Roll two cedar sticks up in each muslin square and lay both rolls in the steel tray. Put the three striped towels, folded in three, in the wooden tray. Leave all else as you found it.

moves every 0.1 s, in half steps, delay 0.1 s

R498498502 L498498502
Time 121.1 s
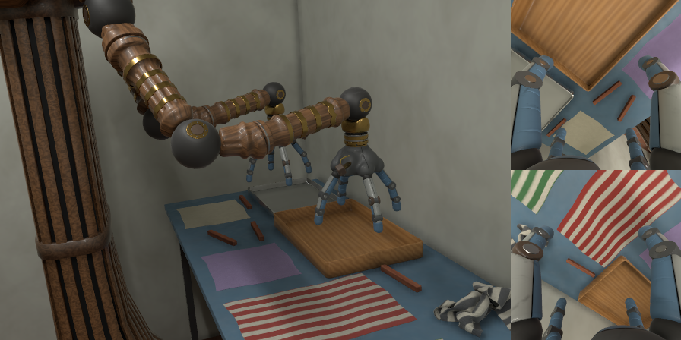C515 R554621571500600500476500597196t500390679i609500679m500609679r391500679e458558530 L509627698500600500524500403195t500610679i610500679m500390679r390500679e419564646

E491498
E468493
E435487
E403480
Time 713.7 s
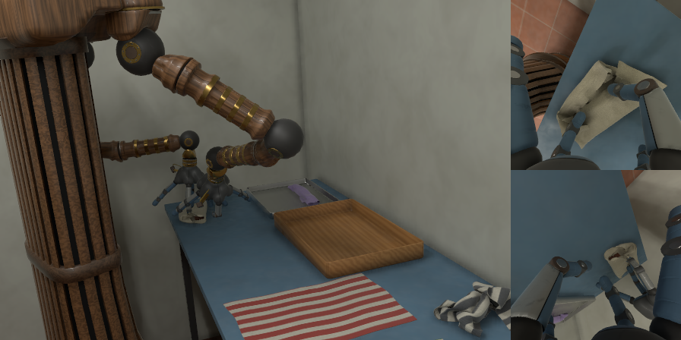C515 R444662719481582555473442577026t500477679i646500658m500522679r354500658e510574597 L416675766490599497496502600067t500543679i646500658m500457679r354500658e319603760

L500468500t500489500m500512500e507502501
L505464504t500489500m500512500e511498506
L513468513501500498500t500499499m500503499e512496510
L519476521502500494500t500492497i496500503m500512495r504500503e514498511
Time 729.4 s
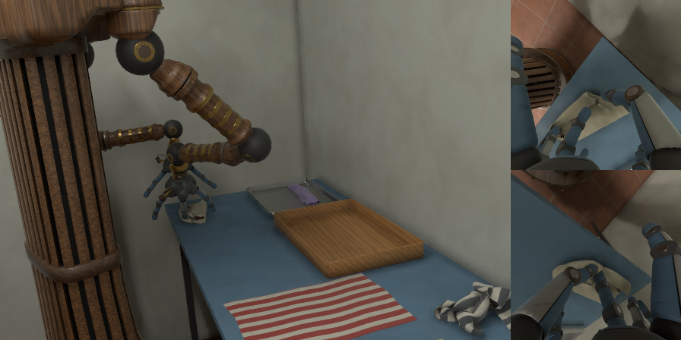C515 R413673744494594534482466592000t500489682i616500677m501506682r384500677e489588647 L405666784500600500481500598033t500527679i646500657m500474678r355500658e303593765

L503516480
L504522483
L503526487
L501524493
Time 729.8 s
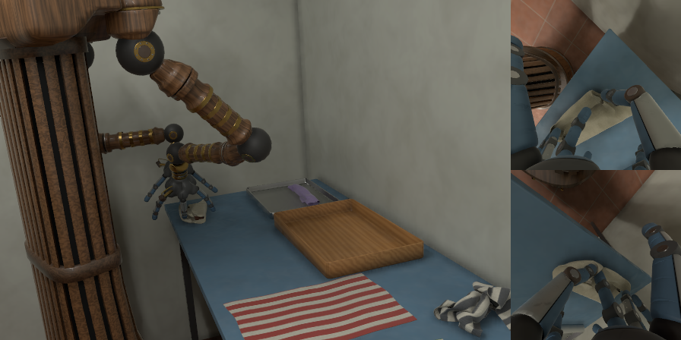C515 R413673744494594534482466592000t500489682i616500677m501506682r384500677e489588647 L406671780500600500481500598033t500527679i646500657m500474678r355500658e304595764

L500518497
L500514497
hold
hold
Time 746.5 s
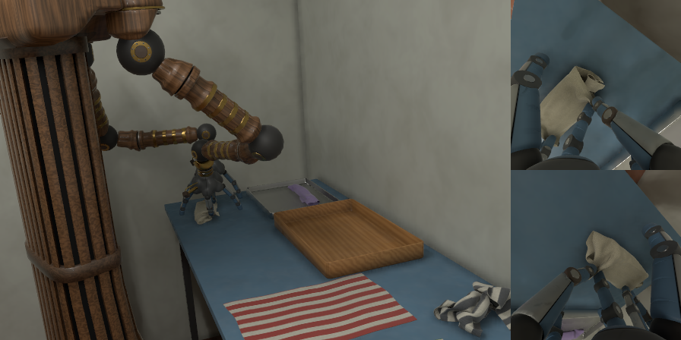C515 R441672744499594534497466594000t500489682i616500677m501506682r384500677e498585635 L440673783500600500496500600000t500504681i616500677m500486683r384500677e336596774

R505504497 L507504498
hold
hold
hold
hold
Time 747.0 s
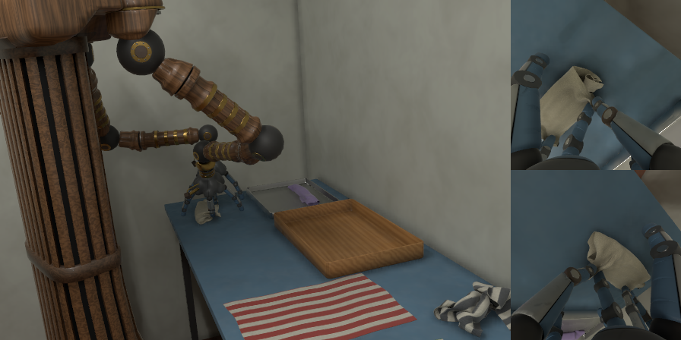C515 R441673744499594535497465594000t500489682i616500677m501506682r384500677e498585635 L441673783500600500496500600000t500504681i616500677m500486683r384500677e337596774

L500500497
R500500497
hold
hold
hold
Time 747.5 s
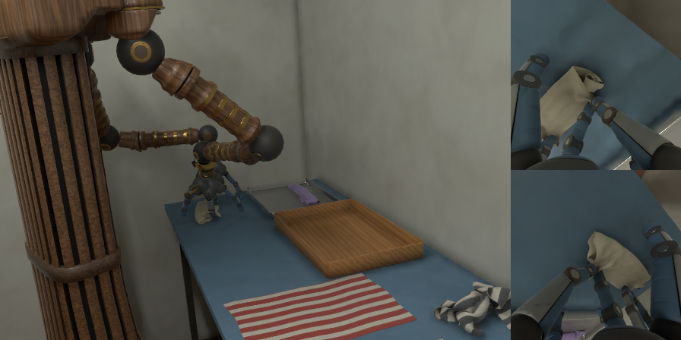C515 R441673744499594534497465594000t500489682i616500677m501506682r384500677e498585635 L441674783500600500496500600000t500504681i616500677m500486683r384500677e337596774

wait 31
Rt500524485
Rt500519488i506500497m499476486r494500497 Lt500485492i505500498m500526483r494500498
Rt500501496i519500490m499495494r483500491 Lt500498496i517500491m500510491r484500491
Rt500492496i522500487m499513497r477500486 Lt500509497i517500490m500495496r478500487
Rt500489498i520500486m499516497 Lt500518498i516500489m500493496
Rt500490499i514500489m500521499r487500490 Lt500521500i516500488m500491498r486500489
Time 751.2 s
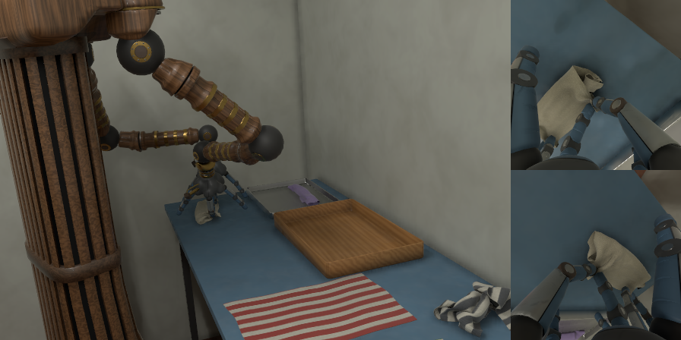C515 R441673744499594534497466594017t500479679i640500663m500516678r362500664e498585635 L441674783500600500496500600015t500516678i636500665m500482678r362500664e337596774

Rt500496500m500510500r491500492 Lt500511500m500494500r491500492
Rm500503500 Lt500502500i507500494m500498501
Rt500501500
Rm500499500
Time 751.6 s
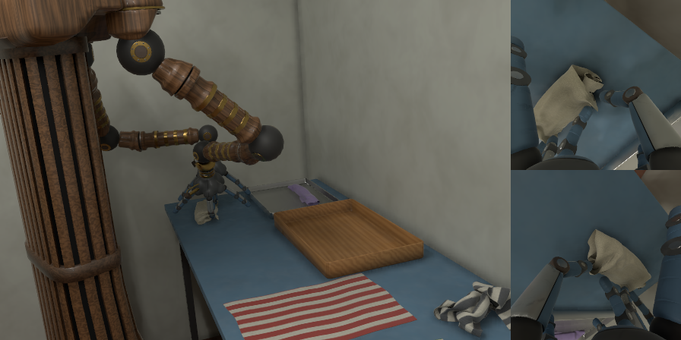C515 R441673744499594534497466594026t500478679i646500658m500523678r355500658e498585635 L441674783500600500496500600025t500522679i645500658m500478679r355500658e337596774

hold
hold
R504486495e510490503 L501486498
R506474492e516484500 L506474499
R508466486 L506464499500498500500
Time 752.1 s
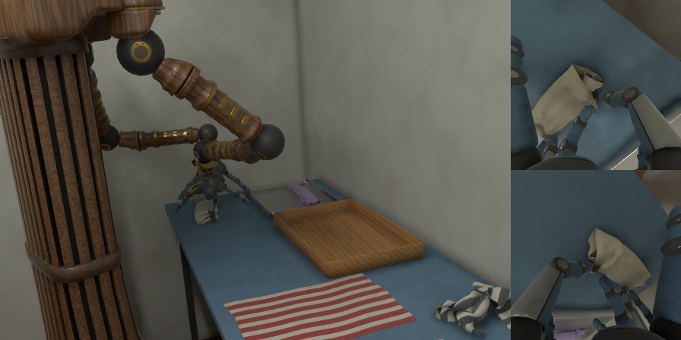C515 R442670744499594535497465594025t500478679i646500658m500522678r354500657e500583635 L441671783500600500496500600024t500522679i646500657m500478679r354500657e337595775

R513462480502498501500 L507458498500492500500
R513470472507494501500 L503466497500482500500
R509480463512490502500 L498480496500474500500
R508484458512490502500 L495484496500470500500
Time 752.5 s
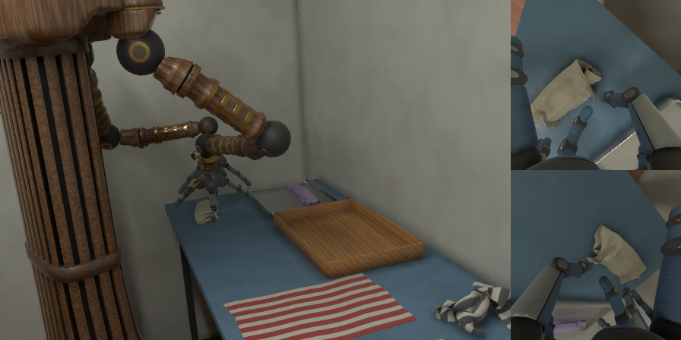C515 R444664738497592539493461592025t500478679i646500658m500522678r354500657e504580626 L442664783500600500483500599024t500522679i646500657m500478679r354500657e338596774

R508486455512490502500 L497484495500470500500
R508488455512490502500 L495486493500470500500
R507488457512490502500e521476445 L494488495500470500500
R505490458509490502500e522474451 L493490492500470500500
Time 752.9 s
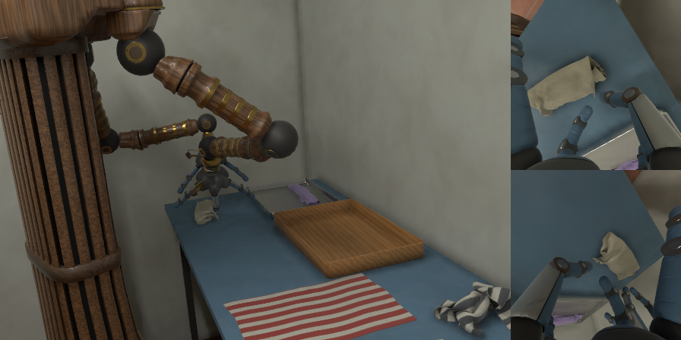C515 R446661728492588548485452586025t500478679i646500658m500522678r354500657e509577612 L441661782501600500458500591024t500522679i646500657m500478679r354500657e337599770

R506494461507490501500 L495492491500470500500
R506496467504494501500 L493496489502470501500
R505496471503496503500 L494496488502470501500
R503498474503496503500 L493498487500470500500
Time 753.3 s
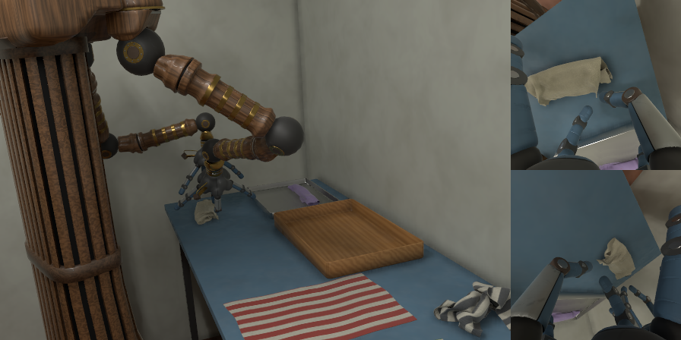C515 R447660722489586550482449584025t500478679i646500658m500522678r354500657e511573603 L440660781500600500439500580024t500522679i646500657m500478679r354500657e337603764

R506500474502496501500 L493500487500470500500
R506498474503496500500 L494502485500470500500
R503498474503496500500 L493502484500470500500
R503500474502496501500 L493500484499470502500
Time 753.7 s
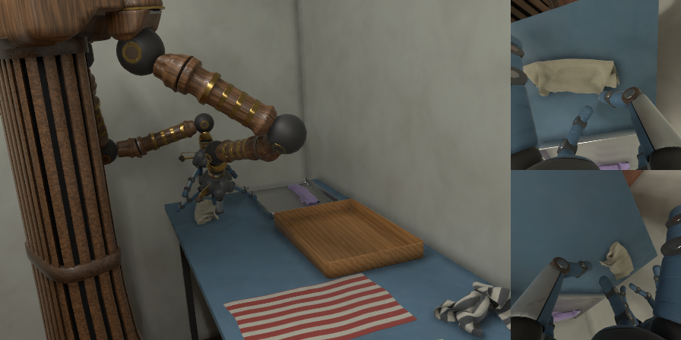C515 R448660716488585552480447582025t500478679i646500658m500522678r354500657e512571596 L439661778501600500422501563024t500522679i646500657m500478679r354500657e337608757

R504500475502496501500 L493500484500470503500
R504500475502496501500 L494502482502470501500
R503500474502496501500 L495502483500470500500
R504498473503496500500 L494502485500470500500
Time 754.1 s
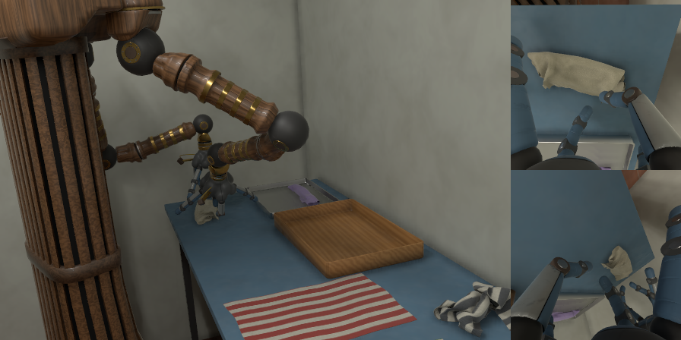C515 R450660711485584552478446581025t500478679i646500658m500522678r354500657e513568591 L438661774500600500409500542024t500522679i646500657m500478679r354500657e338612749

R504498473503496500500 L491502485500470500500
R503500474502494501500 L493502484500470500500
R504500475502494501500 L493502484502470501500
R504500475 L491502485502470501500
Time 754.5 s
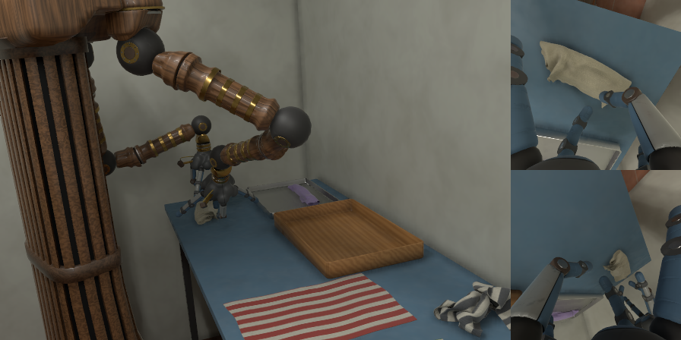C515 R451660704483583553475444579025t500478679i646500658m500522678r354500657e514564585 L436662770500600500401500517024t500522679i646500657m500478679r354500657e339615740

R503500477502496501500 L491500485500472500500
R502498481503496500500 L494500488500476500500
R501498486 L495502491500484500500
L497500495500492500500
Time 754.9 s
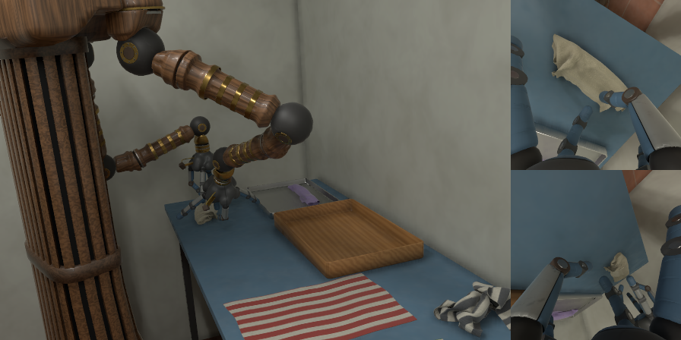C515 R452660701482582554473443577025t500478679i646500658m500522678r354500657e515561581 L435662768500600500400500501024t500522679i646500657m500478679r354500657e340618733

hold
L497500500
hold
hold
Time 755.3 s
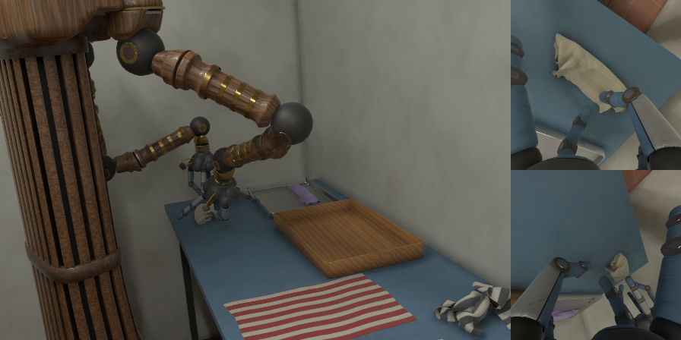C515 R452660701482582554473443578025t500478679i646500658m500522678r354500657e515561581 L435662768500600500400500500024t500522679i646500657m500478679r354500657e340618732

hold
L496500499
R496500499 L494500501
hold
R497498500
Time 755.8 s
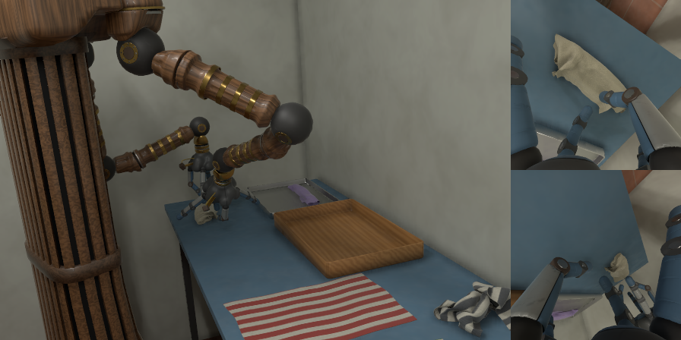C515 R452660700482582554473443578025t500478679i646500658m500522678r354500657e514562581 L435662768500600500400500500024t500522679i646500657m500478679r354500657e340618732

hold
hold
L494502498t500506500m500494500
L489504494t500511500m500488500
L486508492500498500500t500516500m500484500
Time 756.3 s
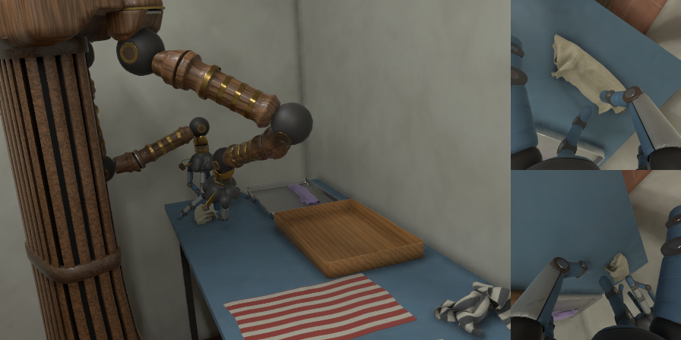C515 R452660701482582554473443578025t500478679i646500658m500522678r354500657e515561581 L434663768500600500400500500035t500528679i646500657m500473679r354500657e339618731

L483510489t500517500m500482500
L483510486502498501500t500517500m500482500
L483510486
L482510488500498500500
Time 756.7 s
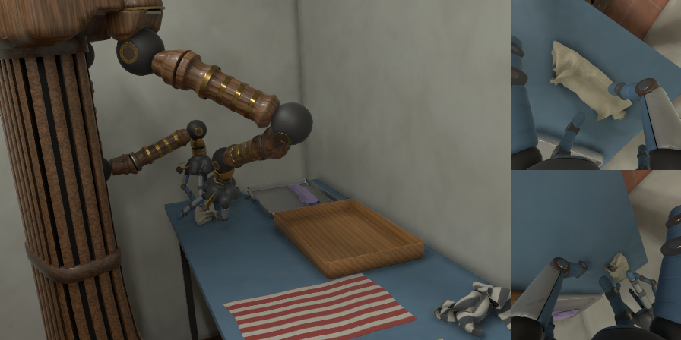C515 R452660700482582554473443578025t500478679i646500658m500522678r354500657e515561581 L431665765500600501400500499076t500549679i646500657m500453679r354500657e336618729

R497500500 L483510489e478496511
L486508492497498500500e482494519
L488504493e488494518
Le494496511
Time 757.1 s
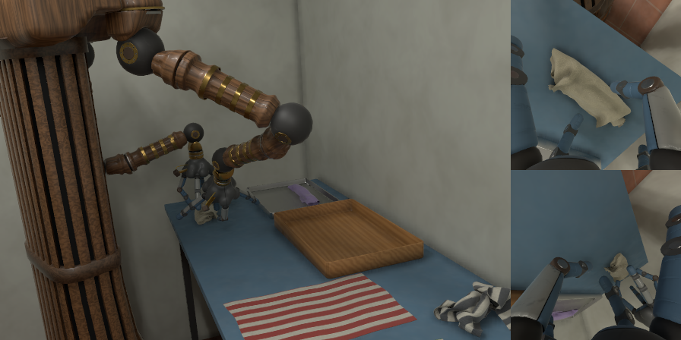C515 R451660701482582554473443578025t500478679i646500658m500522678r354500657e514562581 L428667763500600500400500497080t500550679i646500657m500450679r354500657e331617733

L497500497500500500500
hold
hold
hold
hold
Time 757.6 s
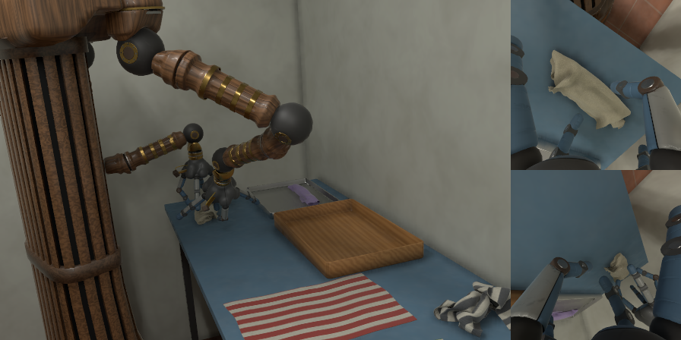C515 R451660701482582554473443578025t500478679i646500658m500522678r354500657e514562581 L428667763500600500400500497080t500550679i646500657m500450679r354500657e330617733

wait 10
L497504500t500496500m500504500e498498509
L497508503e496494517
L498514506t500496500m500504500e494492521
L498518506i500500501m500503500r500500501e494492521
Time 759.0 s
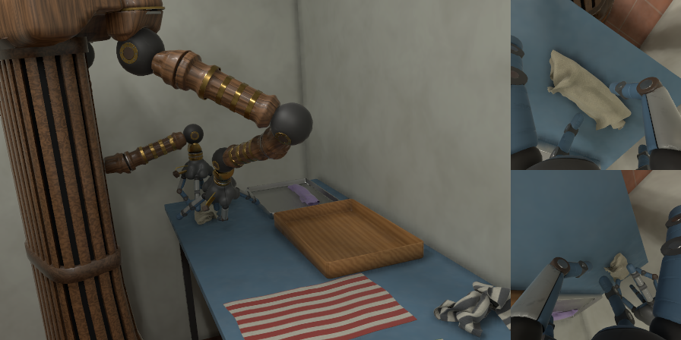C515 R451660701482582554473443578025t500478679i646500658m500522678r354500657e514562581 L428669764500600500400500497073t500546679i646500657m500453679r354500657e329616736

L497520503t500493498i496500504m500510497r503500503
L497520503t500499500i500500501m500502500r500500501
L496520502t500495499i496500503m500508498r504500503
L497520500t500502502i502500498m500496502r498500499
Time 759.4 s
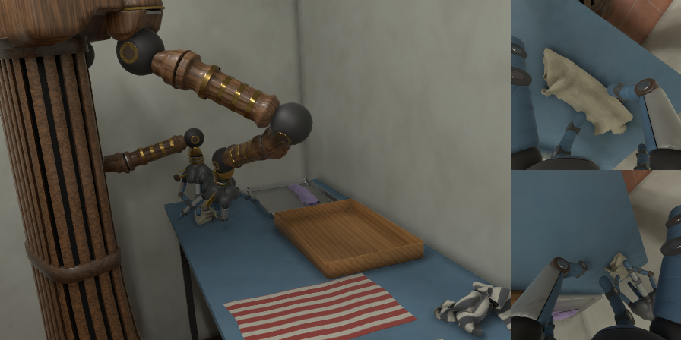C515 R451660701482582554473443578025t500478679i646500658m500522678r354500657e514562581 L428674765500600500400500497063t500542678i644500660m500460677r356500659e328615738

L498516499t500502501i503500497
L498510499t500503501i505500496
L498504499i505500496
Li503500497
